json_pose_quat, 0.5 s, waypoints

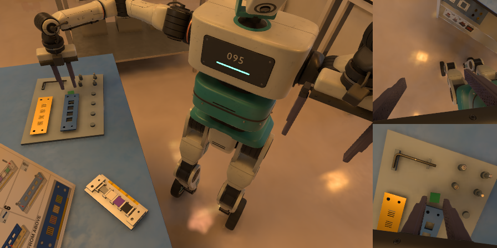R 259 -625 56, 0 0 -100, -79 61 0, 35. L 263 264 315, 0 0 -100, 0 -100 0, 128. Base. Camera 737 162 745, -61 -30 -74, -51 86 7
{"right": {"position": [0.259, -0.625, 0.056], "rotation": [0.000, 0.442, -0.897, 0.001], "gripper": 0.035}, "left": {"position": [0.263, 0.264, 0.315], "rotation": [0.000, 1.000, 0.001, 0.000], "gripper": 0.128}, "base": [0.000, 0.000, 0.000]}

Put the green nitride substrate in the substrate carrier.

{"right": {"position": [0.258, -0.625, 0.022], "rotation": [-0.002, 0.440, -0.898, 0.002]}}
